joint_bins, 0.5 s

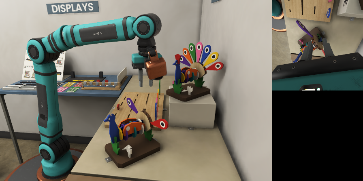R joints 38 3 82 4 100 57, 543 -357 1106, -2 10 -99, 100 -8 -3, 30. Camera 332 -1068 1351, 22 91 -35, 97 -24 -4

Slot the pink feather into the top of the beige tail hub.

89 128 139 119 106 210 70
